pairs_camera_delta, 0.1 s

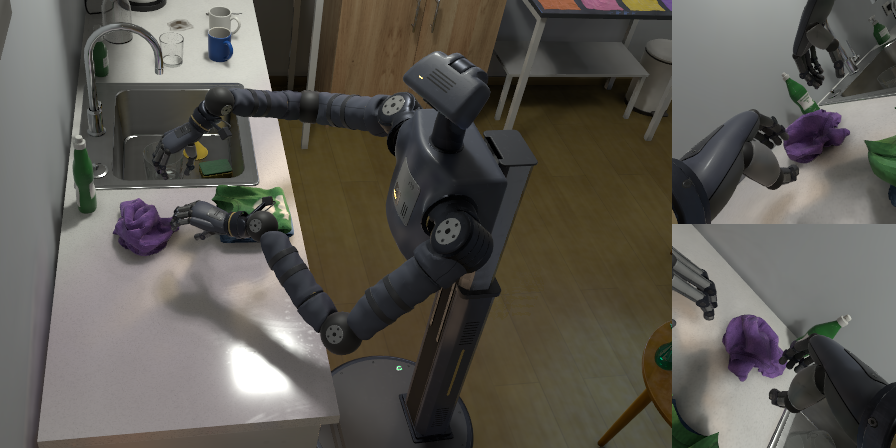R -411 -133 2027, -18 75 63, -88 15 -44, 41, tips 15 19 124, 21 75 125, 4 75 125, -13 75 122, -28 77 109. L -359 10 1932, -62 43 65, 70 68 22, 41, tips 15 -19 124, 21 -75 125, 4 -75 125, -13 -76 122, -27 -77 109. Base. Camera 1434, 11 -74 -66

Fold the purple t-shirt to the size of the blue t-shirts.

R: position x=+0 y=+0 z=+0 thumb thumb_x=+0 thumb_y=-1 thumb_z=+0 index index_x=+0 index_y=+0 index_z=+0 ring ring_x=+0 ring_y=+0 ring_z=+0 little little_x=+0 little_y=-1 little_z=+0 | L: position x=-18 y=+0 z=+24 rotation rx=+1.7 ry=-2.8 rz=+2.7 grip=-1 thumb thumb_x=+0 thumb_y=+0 thumb_z=+0 index index_x=+0 index_y=+0 index_z=+0 middle middle_x=+0 middle_y=+1 middle_z=+0 ring ring_x=+0 ring_y=+0 ring_z=+0 little little_x=+0 little_y=+0 little_z=+0 | base forward=+0 left=+0 turn_left=+0.0
